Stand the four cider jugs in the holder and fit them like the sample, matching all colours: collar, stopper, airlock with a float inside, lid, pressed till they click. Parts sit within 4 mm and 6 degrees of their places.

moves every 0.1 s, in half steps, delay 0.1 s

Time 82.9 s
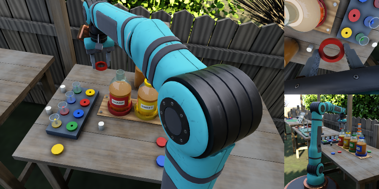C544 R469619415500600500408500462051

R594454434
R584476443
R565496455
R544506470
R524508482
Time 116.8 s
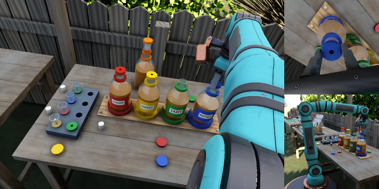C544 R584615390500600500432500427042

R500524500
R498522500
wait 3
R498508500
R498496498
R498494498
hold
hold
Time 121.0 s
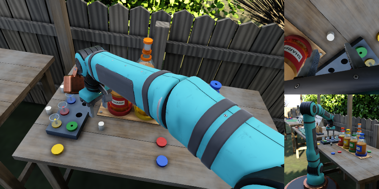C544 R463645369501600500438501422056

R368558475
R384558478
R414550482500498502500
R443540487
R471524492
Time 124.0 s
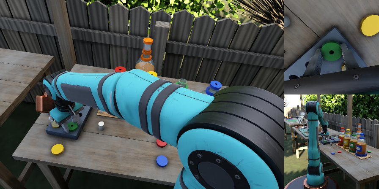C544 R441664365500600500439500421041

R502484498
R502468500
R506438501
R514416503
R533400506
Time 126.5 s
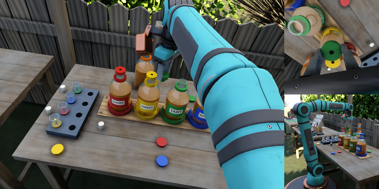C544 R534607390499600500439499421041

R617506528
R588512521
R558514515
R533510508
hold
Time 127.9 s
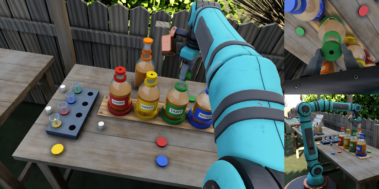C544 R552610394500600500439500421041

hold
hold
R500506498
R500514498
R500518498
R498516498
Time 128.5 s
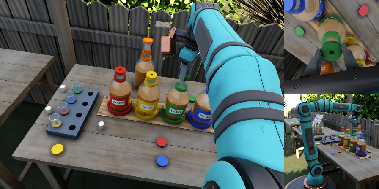C544 R552612394500600500439500421041

R498514498
R498512498
R500510498
R500508498
hold
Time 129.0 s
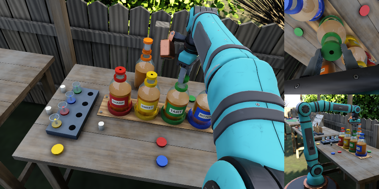C544 R551614394500600500439500421041

R500502498
hold
hold
hold
R500508498
R500520498
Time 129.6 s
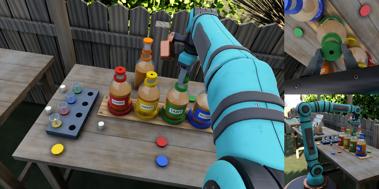C544 R552615394500600500439500421041

R500526498
R500524500
R500522500
hold
hold
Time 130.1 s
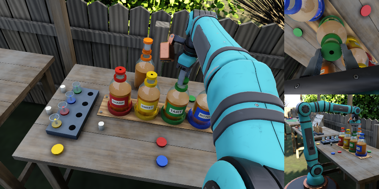C544 R552617394500600500440500420040

hold
hold
R500508498
R500496498
R500494498
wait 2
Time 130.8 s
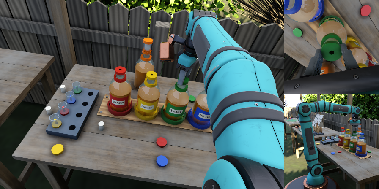C544 R552617394500600500439500421040

hold
R500498498
hold
hold
hold
R500498498500500500516
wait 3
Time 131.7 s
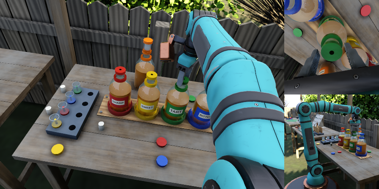C544 R552617394500600500439500421056

R498496498
R496488497
R493474497
R477462494
R454456487500498500500
R422462481
R391472475500496500500
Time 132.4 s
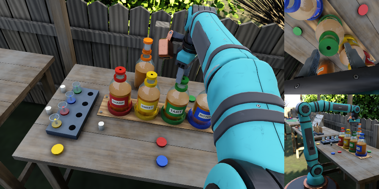C544 R547612394500600500439500420056

R369484471500494500500
R357494469
R352502466500494500500
R350508466500494502494
R350518466500494502500
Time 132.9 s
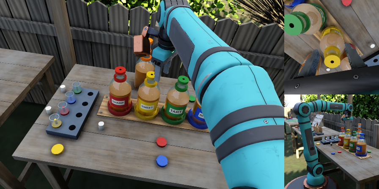C544 R522610388501600500442500419055

R353528468500494502500
R355538469502494502500
R357546469500494502500
R358552467500494502500
R358556467500494502500
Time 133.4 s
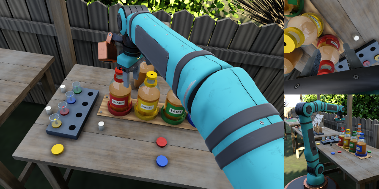C544 R494616383501600500445500416050

R358558467500494502500
R358558467
R359558470500494502500
R359558470500494502500
R359558470500494502500
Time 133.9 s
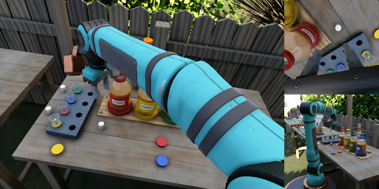C544 R466627377501600500449500414050

R359558470500494502500
R359558470
R359558470500494502500
R369558471
R385558474500496502500
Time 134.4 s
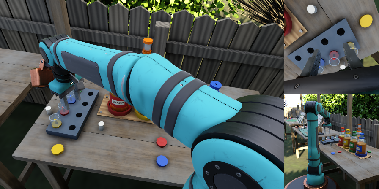C544 R439639371501600500452500412050

R414550480
R442540485500498502500
R469526492
hold
hold
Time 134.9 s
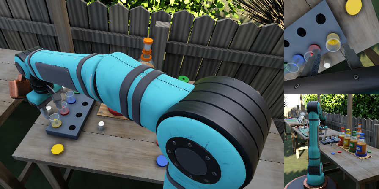C544 R424647368501600500453500412050

hold
R500498498
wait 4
R504496499
hold
hold
hold
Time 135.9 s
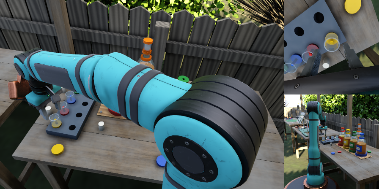C544 R424648368500600500453500412050

hold
R503508496
R505524495
R505548493
R505564495
R503568496
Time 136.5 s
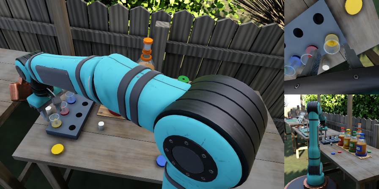C544 R424652368500600500453500412050

R502558498
R502538498
hold
hold
R502500498502500502479
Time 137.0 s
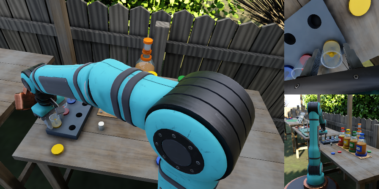C544 R424662367500600500453500412050

hold
hold
R500498498500500500500
hold
hold
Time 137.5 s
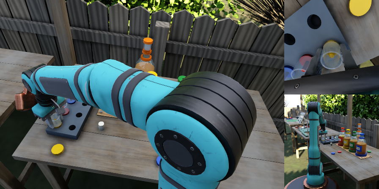C544 R424662367500600500453500412037

hold
hold
R502484498
R502468498
R504438499
R510412502
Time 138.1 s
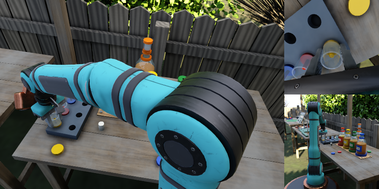C544 R424658367500600500453500412037

R523394506
R544390512
R571398522
R596410528
R613420536
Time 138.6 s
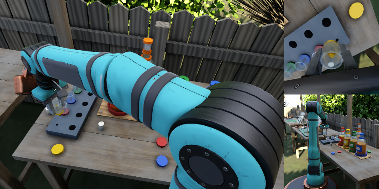C544 R433639370499600500453500412037

R623428537
R627432540
R631434539
R631432541
R633434541
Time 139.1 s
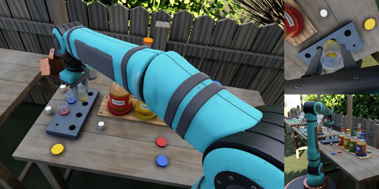C544 R458625378499600500453499412037

R631434541
R633434541
R633436541
R635438542
R635444542
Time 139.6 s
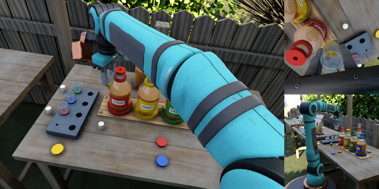C544 R483613386499600500453499412037

R637446542
R637448542
R635452542
R623460539
R608472532
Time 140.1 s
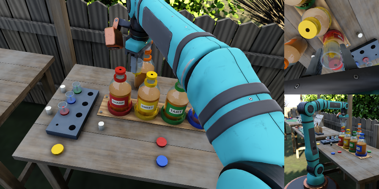C544 R509603395499600500453499412037

R581484525
R556496517
hold
hold
hold
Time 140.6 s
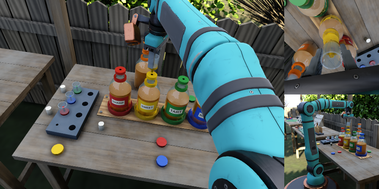C544 R520602398500600500453500412037

R502498498
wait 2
R500506498
R500514498
R500520498
R500522498
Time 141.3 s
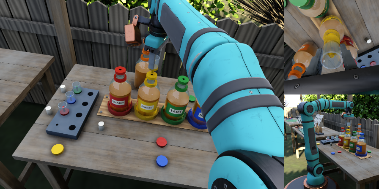C544 R520604398500600500453500412037

R500526498
R500532498
R500536498
R500536498
R500530500
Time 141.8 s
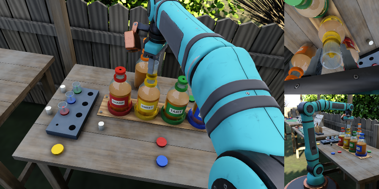C544 R520610398500600500453500412037

R500526500
hold
R500524500
hold
hold
hold
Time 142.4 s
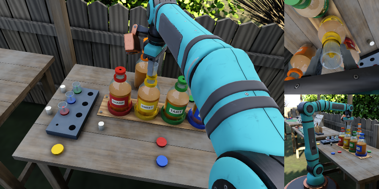C544 R520611398500600500453500412037

R502508498
R502496498
R502494498
hold
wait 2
R500494498500500500513
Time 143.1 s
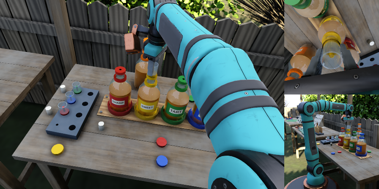C544 R520611398500600500453500412037

hold
hold
hold
R500496498
R500484498
R498468498
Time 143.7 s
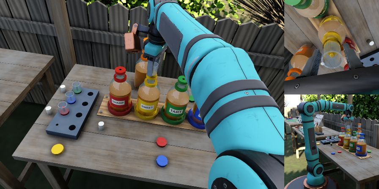C544 R520610398500600500453500412050

R492446499
R481432503
R458438508
R434454514
R407488521
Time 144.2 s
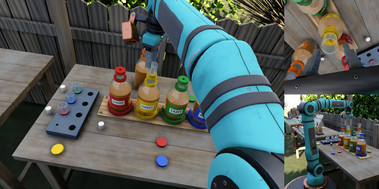C544 R515600400500600500453500412050

R385520525
R372542529
R366554530
R367560528
R369566528
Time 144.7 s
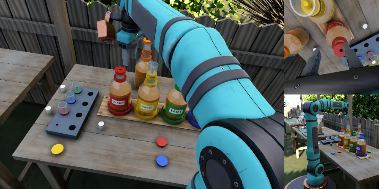C544 R494605405500600500453500412050

R371570529
R372576529
R375580527
R377584526
R379584526
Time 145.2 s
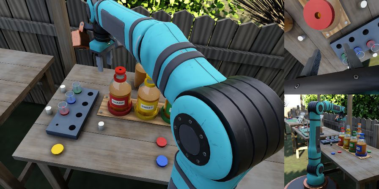C544 R466621411501600500453500412050

R379584526
R381584527
R383584527
R394582525
R408576521
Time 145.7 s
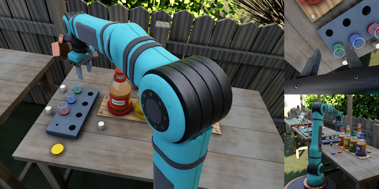C544 R443638417501600500453500412050

R432562514
R458546508
R477526504
hold
hold
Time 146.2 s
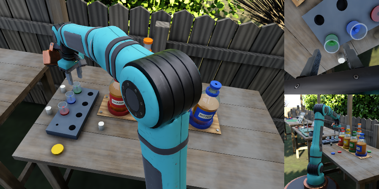C544 R433647419500600500453500412050

hold
hold
R502522498
R502546500
R502566500
R502570498
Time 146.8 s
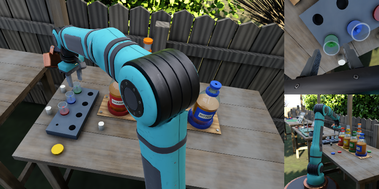C544 R433653419500600500453500412050

R502556498
R503540496
hold
R502508498
hold
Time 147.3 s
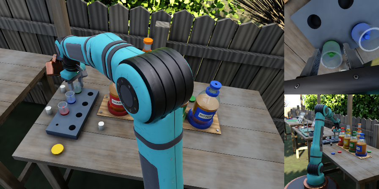C544 R433662419500600500453500412050

R502498498500500500479
hold
hold
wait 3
R502484500
R502466500
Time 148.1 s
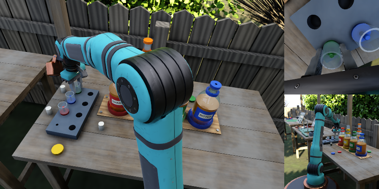C544 R433662419500600500453500412037

R504436499
R508408500
R524388500
R545382500
R573390501
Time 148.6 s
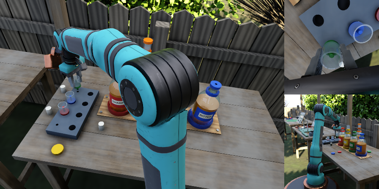C544 R435648419500600500453500412037

R600402500
R618410502
R628416500
R633420498
R635422497
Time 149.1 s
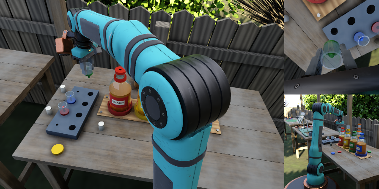C544 R455629420499600500453499412037

R636422493
R636420491
R635420487
R636422483
R634422478
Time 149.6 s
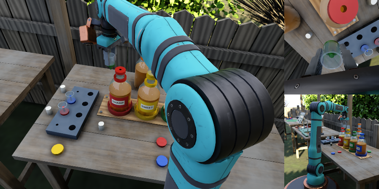C544 R481614419499600500453499411037

R633424472
R632424468
R633428464
R634434458
R635446454
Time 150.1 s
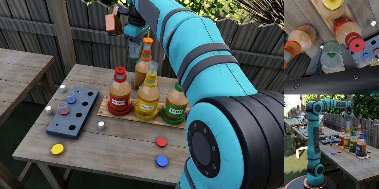C544 R507600413499600500453499411037

R636466448
R637486444
R637506440
R634518438
R623528440
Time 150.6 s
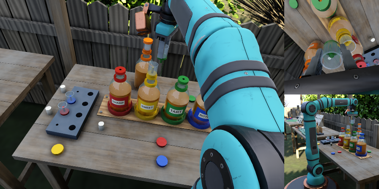C544 R533595403499600500453499411037

R608532447
R581532460
R554526472
R530516483
hold
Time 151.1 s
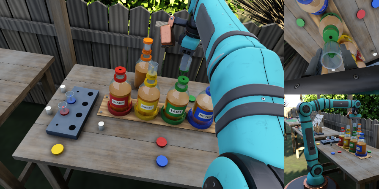C544 R551601395500600500453500411037

R505502497
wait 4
R498498498
hold
hold
R498506498
R498514498
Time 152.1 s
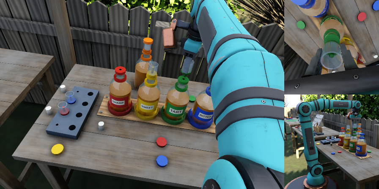C544 R552602394500600500453500412037

R498520498
R500522498
R500528498
R500534498
R500536498
